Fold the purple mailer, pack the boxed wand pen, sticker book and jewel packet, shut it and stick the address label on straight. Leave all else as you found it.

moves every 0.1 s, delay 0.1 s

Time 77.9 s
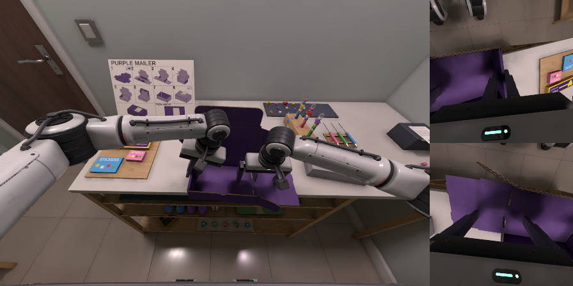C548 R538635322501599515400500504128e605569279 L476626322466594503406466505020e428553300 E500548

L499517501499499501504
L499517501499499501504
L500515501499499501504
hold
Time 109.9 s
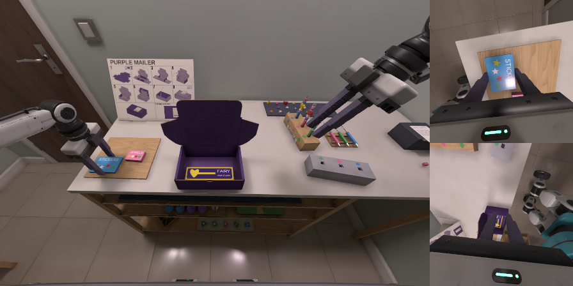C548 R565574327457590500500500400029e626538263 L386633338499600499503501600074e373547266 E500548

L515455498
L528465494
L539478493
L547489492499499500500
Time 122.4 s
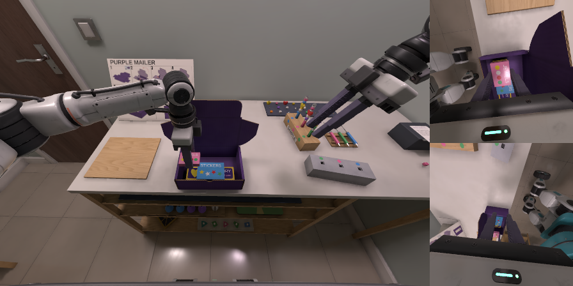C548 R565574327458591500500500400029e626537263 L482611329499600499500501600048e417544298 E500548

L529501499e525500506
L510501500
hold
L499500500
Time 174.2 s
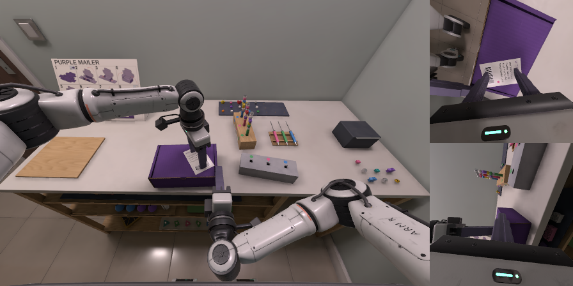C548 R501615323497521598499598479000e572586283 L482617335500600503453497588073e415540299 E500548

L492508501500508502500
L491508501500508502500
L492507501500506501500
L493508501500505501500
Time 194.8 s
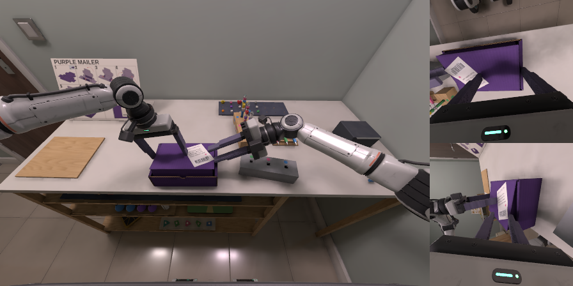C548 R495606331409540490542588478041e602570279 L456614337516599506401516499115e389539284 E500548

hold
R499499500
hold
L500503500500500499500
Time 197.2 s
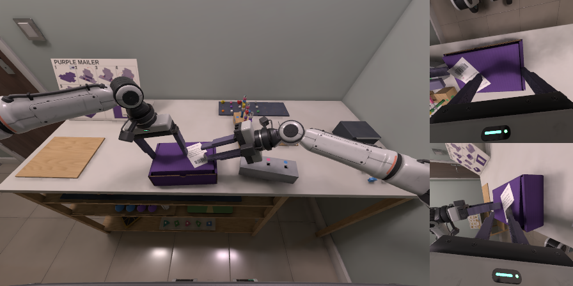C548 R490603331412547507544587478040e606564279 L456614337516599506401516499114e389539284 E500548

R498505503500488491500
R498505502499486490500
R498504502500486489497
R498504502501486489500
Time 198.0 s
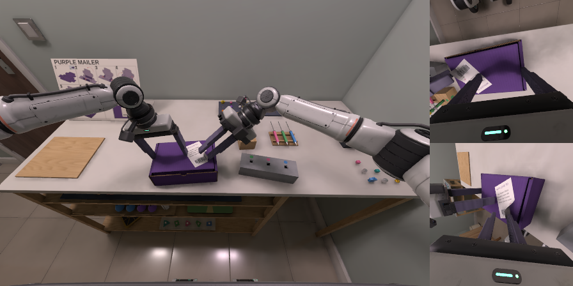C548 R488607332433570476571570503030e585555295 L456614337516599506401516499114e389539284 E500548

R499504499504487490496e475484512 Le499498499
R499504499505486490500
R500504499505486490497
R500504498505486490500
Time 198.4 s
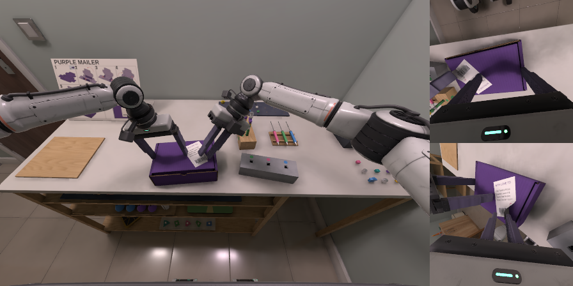C548 R488608331450580468578558523023e573549300 L456615337516599506401516499114e389538284 E500548

R500503498505487490497
R501503500506492490500
R501503501506496490496
R501503501506498490500
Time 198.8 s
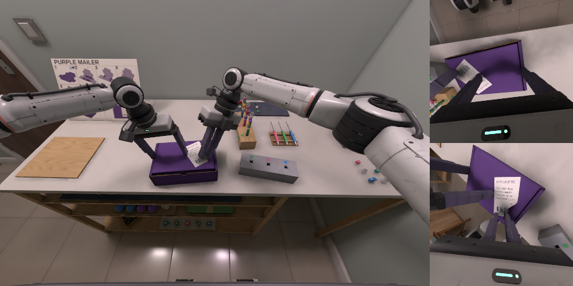C548 R489609331467589468581544539016e565544301 L456615337516599506401516499114e389538284 E500548

R501503500505499490500
R500503500503500494500
R499504499501500498500
hold
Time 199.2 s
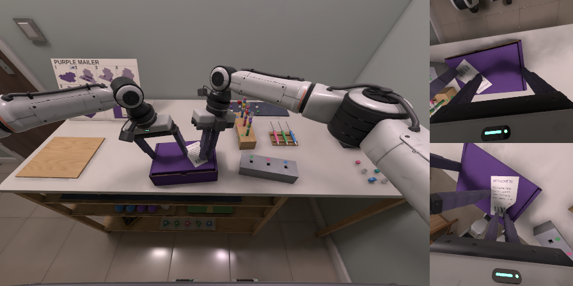C548 R489611331478594474585532543016e562542302 L456615337516599506401516499114e389538284 E500548

R499502500
R500502500500500500500
R500501500
hold
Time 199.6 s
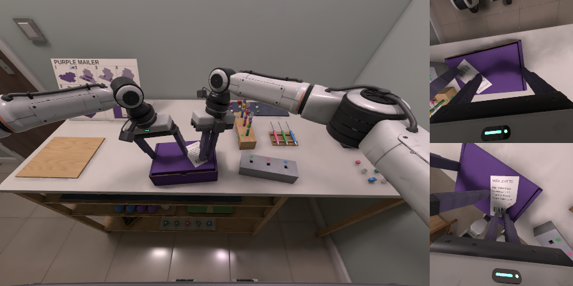C548 R489611330478594474585532543016e562543302 L456615337516599506401516499114e389538284 E500548

hold
R504502504502497503500
R507505507504495505484e514499499
R506505505503497504500e510500500
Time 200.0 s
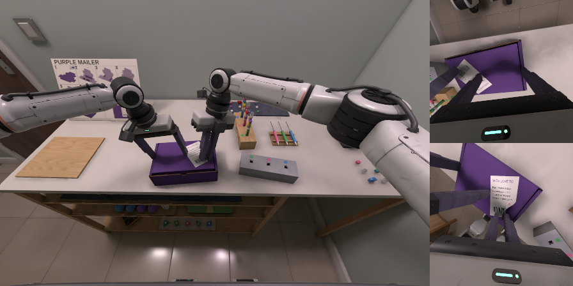C548 R490612331476594475582533546016e565543302 L456615337516599506401516499114e389538284 E500548

R502502502501499501500
hold
hold
hold
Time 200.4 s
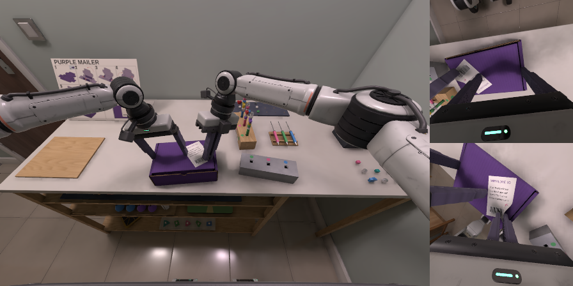C548 R491613332475594476581534548000e566543302 L456614337516599506401516499115e389538284 E500548

L501502500
L501495500
L500489499500500499460
L497488496500500499460
L494493492500499500460
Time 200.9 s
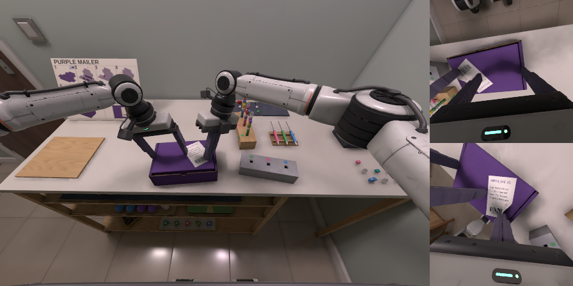C548 R491613332475594476581534549000e566543301 L456612336516598506401516499115e388537283 E500548

L495498491499495502500
L498501491498492504460
L501503494498495504460
L500505498499498502460
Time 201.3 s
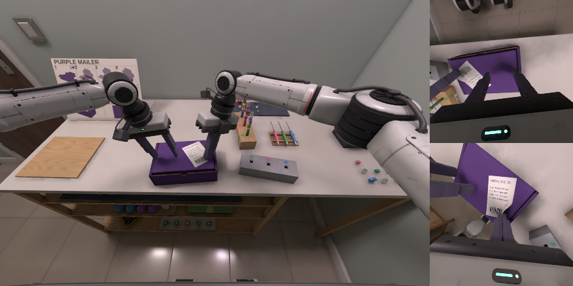C548 R491613332475594476581534548000e566543301 L454611332513599505401513491046e387536283 E500548

R500500500500500500500 L499506500500500500464
L500505500
L500503500500500500500
hold
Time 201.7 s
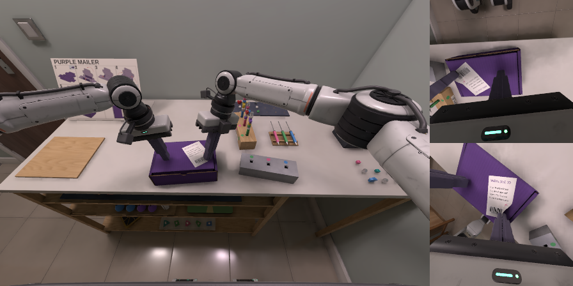C548 R491613332475594476581534549000e566543301 L454613332512599505401512491000e387537283 E500548

hold
hold
R500500500499500500500 L500504500
R500500500498500501500 L500508501
R500500500496500503500 L500509501
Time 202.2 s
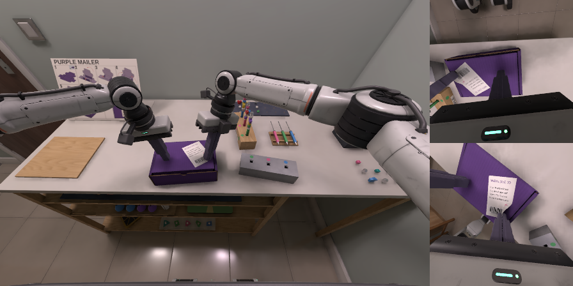C548 R491613332475594475580535548000e566543301 L454614332512599505401512491000e388538283 E500548

R500498501494501505500 L500508500500501500500
R500496501491502508500 L500509500
R500496502489502510500 L500510500
R500495503488502511500
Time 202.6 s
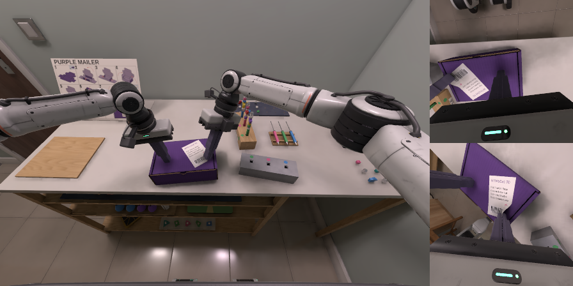C548 R491612332466587466577547543000e565547301 L454617333512599505401512492000e388539283 E500548

R498493503489502511500e488523497
R499494503491502508500e485532493
R501500501495501504500e489525493
R502502500
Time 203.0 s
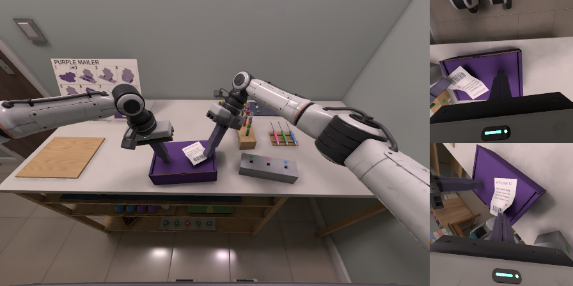C548 R491610333453576454570563532000e560558299 L454618333512599505401512492000e388539284 E500548

hold
hold
R501498501501500498500
R500495501501500497500
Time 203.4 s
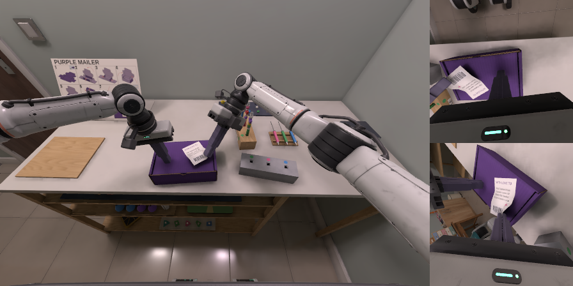C548 R491610333453576454570563532000e560558299 L454618333512599505401512492000e388539284 E500548

R500493501501500498500
R500492501
R500491502500499499500
R500490502 L499504500
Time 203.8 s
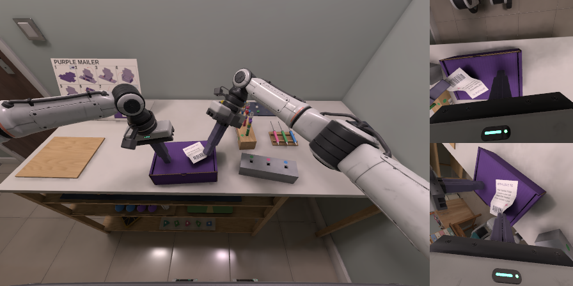C548 R490607334455577456572561533000e559556299 L454618333512599505401512492000e388539284 E500548

R500492501
hold
hold
hold
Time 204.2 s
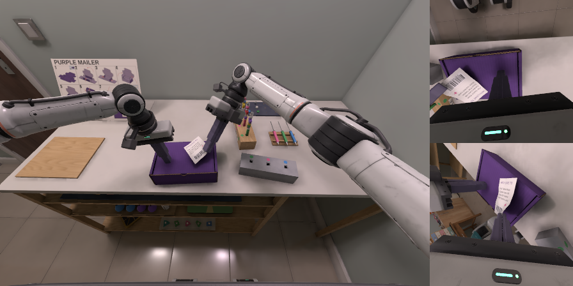C548 R490605334455578455572561533000e558555300 L454618333512599505401512492000e388540284 E500548

hold
hold
R498490499500504505500
R497481498501508510500
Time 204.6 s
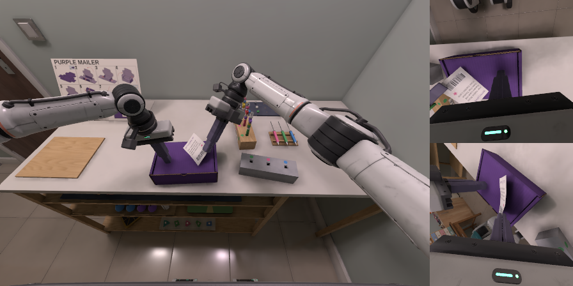C548 R490604334455577456572561533000e561556300 L455618333512599505401512492000e388540284 E500548

R496484496500511511500
R492492494499512511500
R489497493499513511500
R488499492499514511500
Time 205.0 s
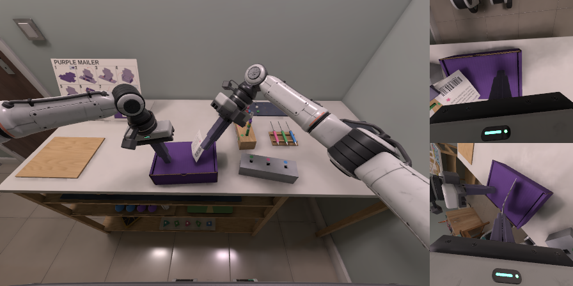C548 R487599332436569465566572522000e575565294 L454618333512599505401512492000e388540284 E500548

R489501492499514511500
R490502493499513511500
R491504494500513511500
R493506495501513511500e521522475
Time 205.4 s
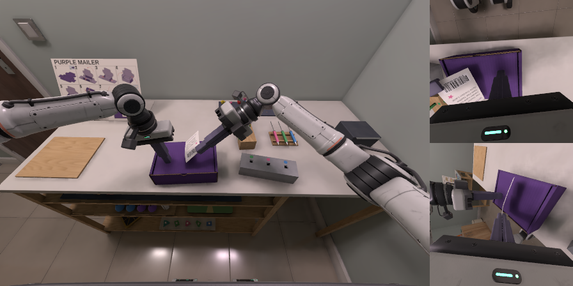C548 R483599329420557480556582509000e585576285 L454618333512599505401512492000e388540284 E500548

R494508496501513512500e519522473
R495509497501511511500
R497506498501507507500
hold
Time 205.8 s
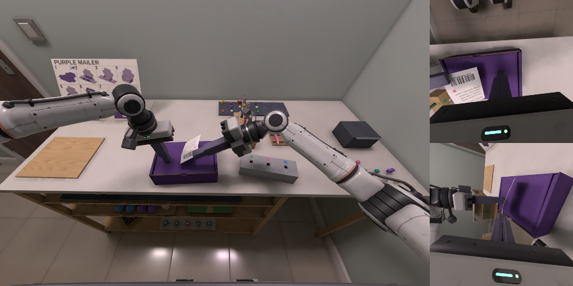C548 R480602327410544496544590501000e592584275 L454618333512599505401512492000e388540284 E500548

hold
hold
hold
R499503500506496500500
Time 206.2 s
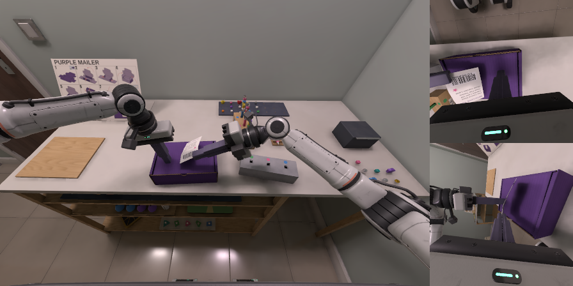C548 R480602327410543497543590501000e592584275 L454618333512599505401512492000e388540284 E500548

R498507499513492500500
R497509498514490500500
R497510499511491500500
R498510500506495500500
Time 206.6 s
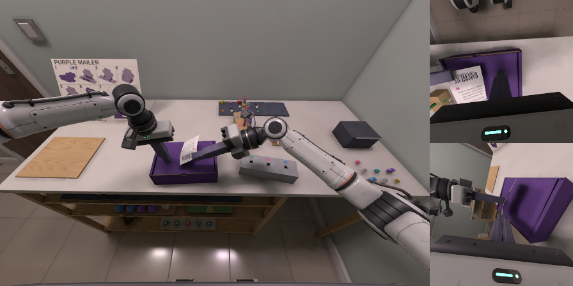C548 R480605326410543494541589521000e589586275 L454618333512599505401512492000e388540284 E500548

R499510500
R500509501
R501507501499501499500
R502507500498503499500
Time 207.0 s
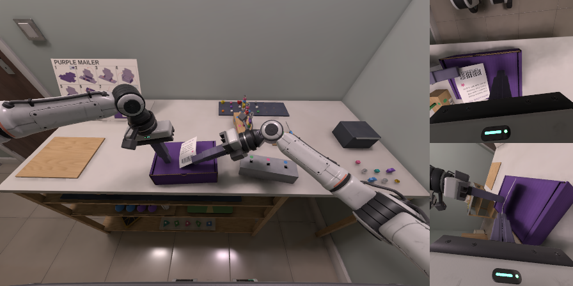C548 R479609326410544493541588525000e588587275 L454618333512599505401512492000e388540284 E500548

R503507500497504500500
R503507501496505500500
R503506501495505499500
R502507500494504498500
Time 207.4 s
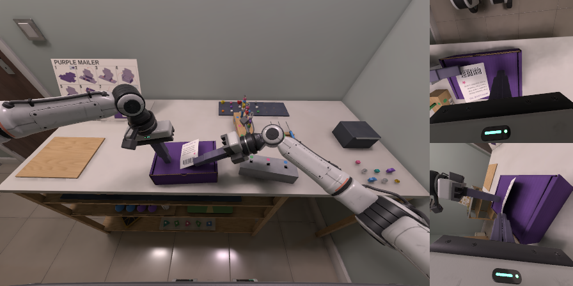C548 R481612326410544496543589518000e590588272 L454618333512599505401512492000e388540284 E500548

R502506501494503499500
R502506501495503499500
R501505501496502498500
R500503501497501499500
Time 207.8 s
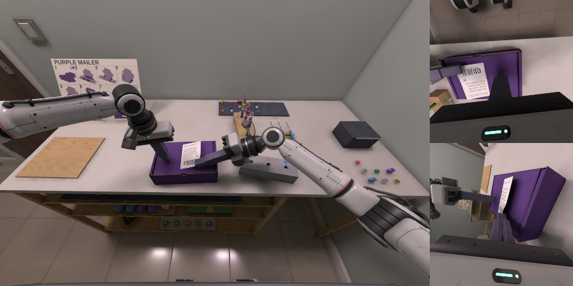C548 R481614326411545497545589509000e590588272 L454618333512599505401512492000e388540284 E500548

hold
hold
hold
L498496500
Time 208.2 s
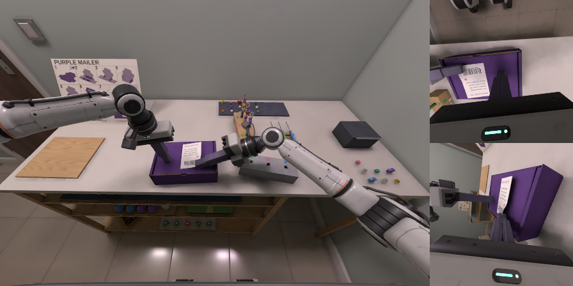C548 R482615327411546496546589507000e590588272 L454618333512599505401512492000e388540284 E500548

L500489501
L510488509500501503500
L520492518500502507500
L524495523499502509500e540491527
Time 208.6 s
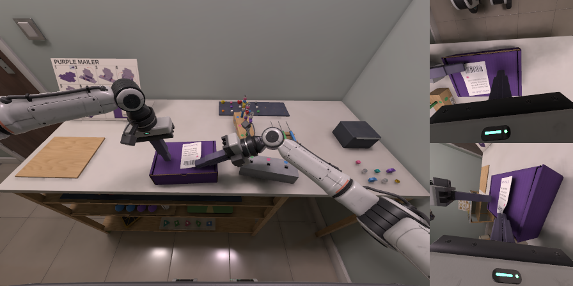C548 R482615327411546496546589507000e591588272 L457614335509600504401509493000e394538289 E500548

L524496523499501508500
L527499524500501505500
L530504524
L520508515
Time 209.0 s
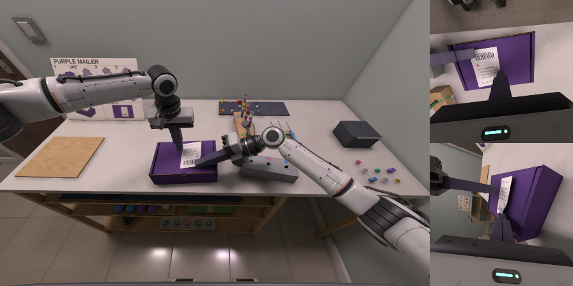C548 R482614327411546496546589507000e591588272 L468613346499600503400499495000e413536298 E500548

L507510506
L499510501
L499509500
L500506500
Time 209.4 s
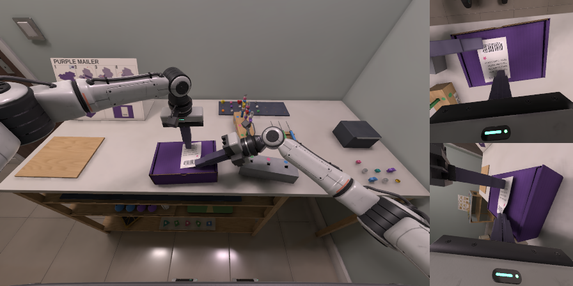C548 R482614327411546496546589507000e591588272 L472617348499600503400499495000e415538298 E500548

L500503500
L500496499
L499489495
L497487478e482489494
